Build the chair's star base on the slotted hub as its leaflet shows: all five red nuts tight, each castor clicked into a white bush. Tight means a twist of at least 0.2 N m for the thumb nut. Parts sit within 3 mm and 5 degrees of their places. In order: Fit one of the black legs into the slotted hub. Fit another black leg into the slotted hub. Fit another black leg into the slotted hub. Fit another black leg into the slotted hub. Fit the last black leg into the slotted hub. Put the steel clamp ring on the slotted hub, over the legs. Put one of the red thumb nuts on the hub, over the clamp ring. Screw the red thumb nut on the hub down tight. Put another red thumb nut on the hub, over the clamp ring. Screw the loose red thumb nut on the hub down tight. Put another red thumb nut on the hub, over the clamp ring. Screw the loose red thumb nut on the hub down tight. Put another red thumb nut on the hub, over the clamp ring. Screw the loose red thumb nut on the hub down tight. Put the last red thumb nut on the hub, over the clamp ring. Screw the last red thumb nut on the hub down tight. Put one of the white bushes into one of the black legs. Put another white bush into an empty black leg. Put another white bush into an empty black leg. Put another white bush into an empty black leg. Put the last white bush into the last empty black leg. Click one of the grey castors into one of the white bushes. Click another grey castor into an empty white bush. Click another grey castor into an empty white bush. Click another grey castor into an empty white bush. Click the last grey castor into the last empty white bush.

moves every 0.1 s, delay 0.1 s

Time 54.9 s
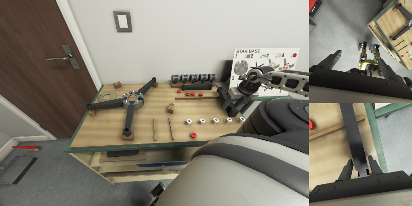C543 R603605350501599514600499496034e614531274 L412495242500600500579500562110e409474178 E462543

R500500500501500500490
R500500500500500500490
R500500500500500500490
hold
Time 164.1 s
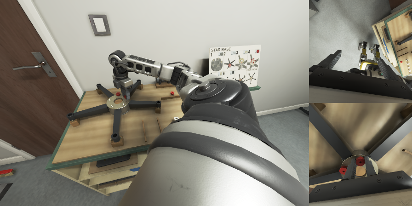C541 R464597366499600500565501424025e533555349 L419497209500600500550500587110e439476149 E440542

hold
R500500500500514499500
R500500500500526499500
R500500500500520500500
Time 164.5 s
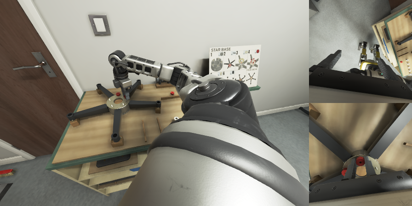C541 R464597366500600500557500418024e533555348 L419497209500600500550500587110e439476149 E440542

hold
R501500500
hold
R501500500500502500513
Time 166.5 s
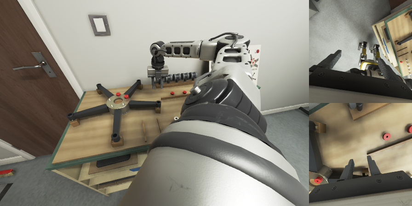C541 R515594385500600500598500521039e569525340 L419497209500600500550500587110e439476149 E440542

R549525518500465500500
R544525516500470500500
R533521512500478500500
R521514508501486500500
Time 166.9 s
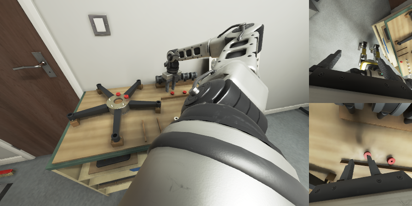C541 R534604392500600499579501561039e572521337 L419497209500600500550500587110e439476149 E440542

R509507503501493499500
R503502501
hold
hold
hold
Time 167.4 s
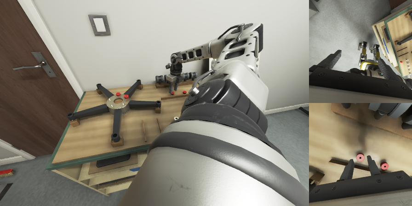C541 R536606393501600500575499566039e572521337 L420497209500600500550500587110e439476149 E440542

R498501501499500501500
R498502502499499501500
R499505502
R500508501
R500510500
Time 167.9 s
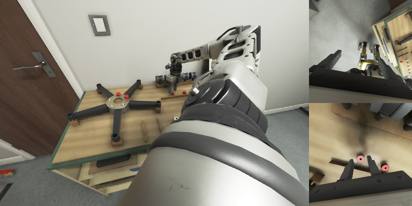C541 R536607393500600499575501566039e571522338 L419497209500600500550500587110e439476149 E440542

R500510500
R500507500
R500504500
R500502500
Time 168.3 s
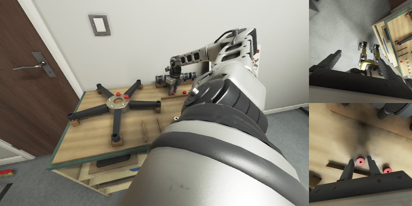C541 R536611393500600499575501566039e570524339 L419497209500600500550500587110e439476149 E440542

hold
hold
R500500500500500500461
hold
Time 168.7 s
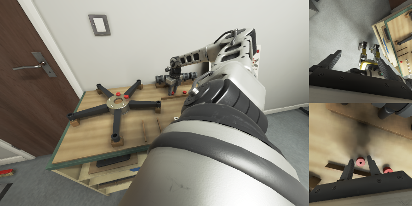C541 R536611393500600499575501566039e570524339 L419497209500600500550500587110e439476149 E440542

hold
hold
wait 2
R500491500
R499480499500498500500e506495495
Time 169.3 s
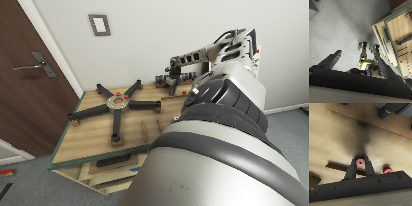C541 R536610393500600499575501566023e570524339 L419497209500600500550500587110e439476149 E440542

R492466497500489500500
R484457495500479500500
R473456492500468500500
R462462489500459500500
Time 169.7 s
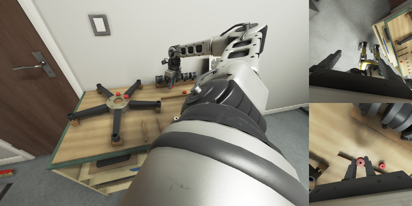C541 R531595392500600500558500582023e573521337 L419497209500600500550500587110e439476149 E440542

R454473487500453500500
R448483485500451500500
R445490483500450500500
R444494483500449500500
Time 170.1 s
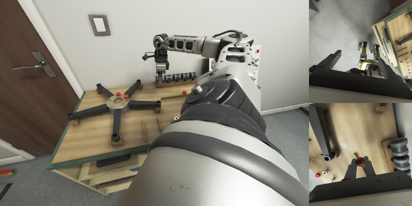C541 R507584385500600500480500598023e565531343 L419497209500600500550500587110e439476149 E440542

R443497483500449500500e460539517
R443499483500450500500
R443500483500449500500
R443501483500449500500
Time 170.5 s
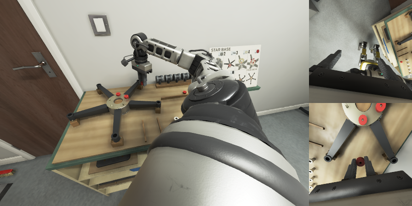C541 R482583377500600500417500556023e545546349 L419497209500600500550500587110e439476149 E440542

R443503483500449501500e451508505
R444504483500449501500
R447506484500449500500
R448510484500449500500
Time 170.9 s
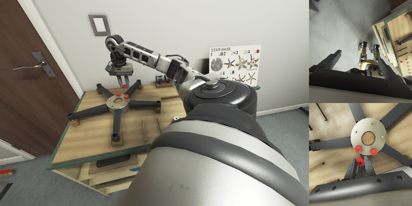C541 R457585370500600500402500482023e523549350 L420497209500600500550500587110e439476149 E440542

R452513485500452501500
R459515487501456501500
R471514492501466501500
R482512495500477501500
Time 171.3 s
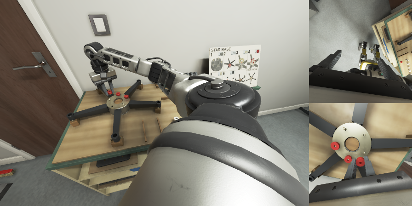C541 R439591365500600500432500426023e508550346 L419497209500600500550500587110e439476149 E440542

R492507498500489500500
R498502499500497500500
hold
hold
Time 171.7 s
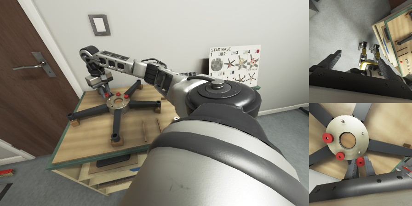C541 R437592364500600500440500420023e506551346 L419497209500600500550500587110e439476149 E440542

R501500500500500500500
hold
R500500500
hold
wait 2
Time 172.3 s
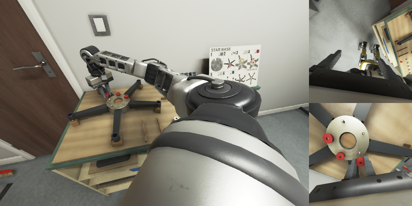C541 R437592364500600500440500420023e506551346 L419497209500600500550500587110e439476149 E440542

R503501498
R506501495
R507502494
R507502495
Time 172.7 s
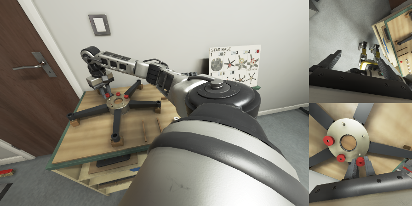C541 R439593363500600500440500420023e508551346 L420497209500600500550500587110e439476149 E440542

R504503497
R501504499
R500504500
R500504500
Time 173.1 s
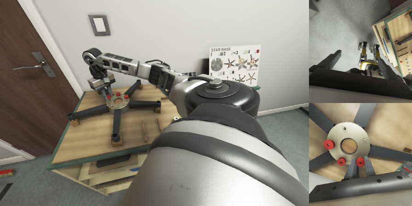C541 R440594362500600500440500420023e510552347 L419497209500600500550500587110e439476149 E440542

R500504500
hold
R500501500
hold
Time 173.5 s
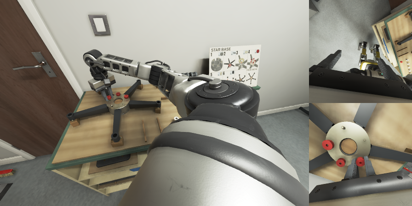C541 R440596361500600500440500420023e510553347 L419497209500600500550500587110e439476149 E440542

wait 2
R500502500500524500500
R500504500500549500500
R500503500500557500500
R500501500500557500500
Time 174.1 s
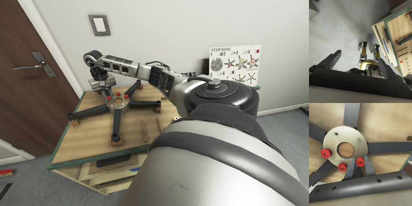C541 R440596362500600500416500446023e510554346 L419497209500600500550500587110e439476149 E440542

R499501500500557500500e497509496
R499501500500557500500
R499501500500557500500
R499501500500557500500
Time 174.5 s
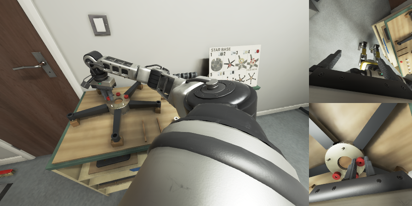C541 R440597362500600500408500539023e509557345 L419497209500600500550500587110e439476149 E440542

R499501500500557500500
R499500500500558500500
R499501500500558500500e500500500
R499501500500557500500
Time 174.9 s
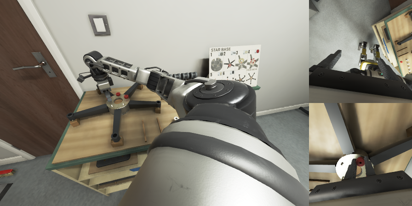C541 R440597362500600500471500596023e508558344 L419497209500600500550500587110e439477149 E440542

R499501500500557500500
R499501500500557500500e500500500
R499501500500557500500
R499500500500557500500e500499500
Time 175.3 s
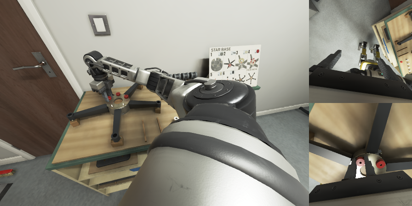C541 R440597362500600500554500584023e508559344 L419497209500600500550500587110e439476149 E440542

R500500500500558500500
R500501500500558500500
R500501500500557500500e500499501
R499501500500557500500
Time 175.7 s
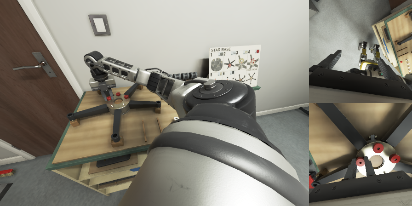C541 R440597362500600500599500513023e508559344 L419497209500600500550500587110e439477149 E440542

R500501500500557500500
R500500500500557500500e500498501
R500500500500558499500
R500501500500554500500
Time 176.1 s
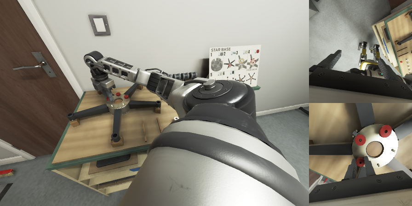C541 R440597362500600500581500442023e508559344 L419497209500600500550500587110e439476149 E440542

R500500500500533500500
R500501500500508499512
R499501500500477500500
R499502500500453500500
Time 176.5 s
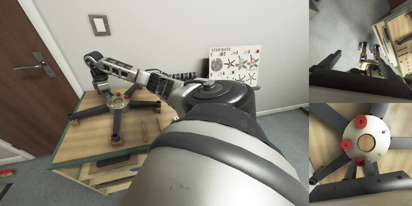C541 R440597361500600500548500412035e508560344 L420497209500600500550500587110e439477149 E440542

R500501500500443500500
R501500500500441500500
R501499500500441500500
R500499500500441500500
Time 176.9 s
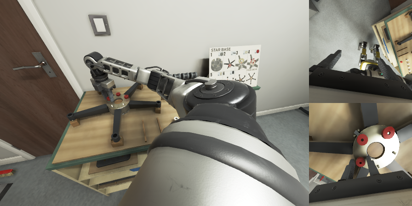C541 R441598362500600500598500478035e509557345 L419497209500600500550500587110e439477149 E440542

R499500500500441500500
R500500501500441500500
R500500501500441500500
R500500500500441500500
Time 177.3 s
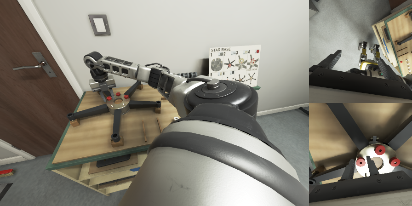C541 R440598362500600500578500562035e510554346 L419497209500600500550500587110e439477149 E440542

R500500499500441500500
R500500500500441500500
R500500500500441500500
R500500500500441500500
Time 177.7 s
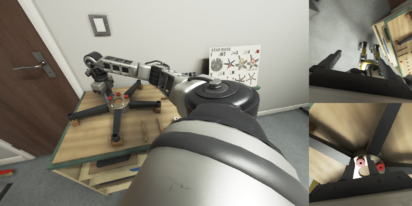C541 R440597362500600500500500600035e510552347 L419497209500600500550500587110e439477149 E440542

R500500500499441500500
R500500500499441500500
R500500501500441500500
R500500500500440500500
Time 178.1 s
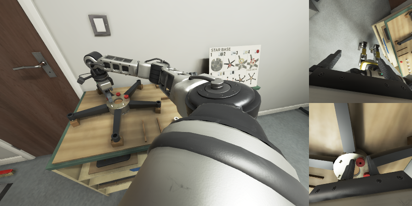C541 R440598362500600500422500563035e511550347 L419497209500600500550500587110e439477149 E440542

R500500500500441500500
R500500500500441500500
R500500500500441500500
R500500500500441500500
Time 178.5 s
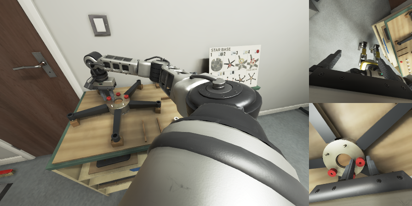C541 R440598362500600500402500478035e511548348 L419497209500600500550500587110e439477149 E440542

R500500500500441500500
R500500500500445500500
R500500500500466500500
R500500500500488500500
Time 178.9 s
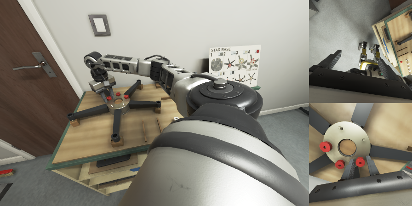C541 R440598362500600500444500417035e511547348 L419497209500600500550500587110e439477149 E440542

hold
hold
R500500500500525500465
R500500500500550500500
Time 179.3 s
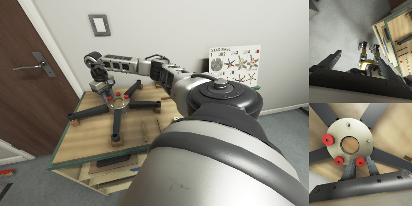C541 R440598362500600500449500414035e511547348 L419497209500600500550500587110e439477149 E440542

R500500500500558500500
R500500500500559500500
R500500500500559500500
R500500499500559500500
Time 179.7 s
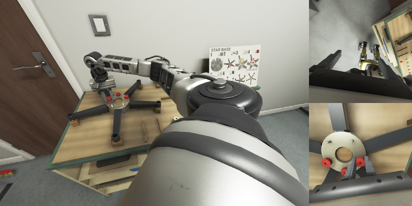C541 R440598362500600500404500473025e511548348 L419497209500600500550500587110e439477149 E440542

R500500499500559500500
R499500499500559500500
R499500500500559500500
R499500500500559500500
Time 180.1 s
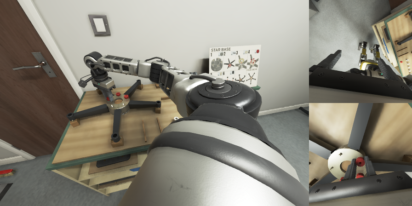C541 R441598362500600500425500567025e511550347 L420497209500600500550500587110e439477149 E440542

R499500500500559500500e499507498
R499500500500558500500
R499500500500558500500
R499500500500559500500
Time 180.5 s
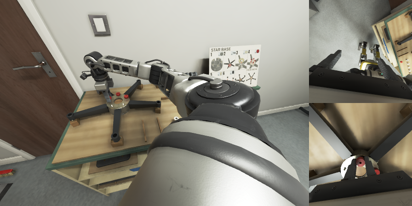C541 R441597362500600500493500600025e510552347 L419497209500600500550500587110e439476149 E440542

R499500500500559500500
R499500500500559500500
R499500500500559500500
R499500501500559500500
